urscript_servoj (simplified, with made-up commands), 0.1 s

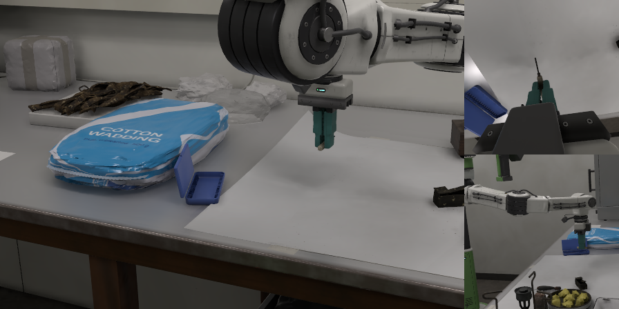R joints -20 80 -91 70 -99 86 -133, 633 486 111, 0 0 -100, 68 -73 0, 8. Torso joints 527. Camera 8 -732 559, 32 89 -33, 94 -34 -2
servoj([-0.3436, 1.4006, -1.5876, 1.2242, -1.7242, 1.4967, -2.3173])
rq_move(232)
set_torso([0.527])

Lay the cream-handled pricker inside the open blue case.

servoj([-0.4194, 1.4113, -1.5901, 1.2693, -1.7162, 1.5045, -2.2931])
rq_move(255)
